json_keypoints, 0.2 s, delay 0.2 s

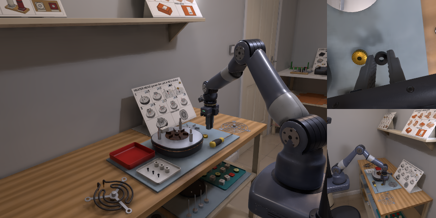R 564 -220 59, 1 0 -100, -2 -100 0, 21. Base. Camera -108 803 571, 67 -67 -31, -72 -69 -5
{"arm": {"points": [562.8, -220.4, 179.1, 564.1, -199.9, 59.1, 563.2, -240.6, 59.1]}, "base": [0.0, 0.0, 0.000]}

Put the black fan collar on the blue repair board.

{"arm": {"points": [559.5, -235.7, 152.5, 560.7, -226.3, 32.4, 560.3, -246.3, 32.5]}, "base": [0.0, 0.1, 0.000]}
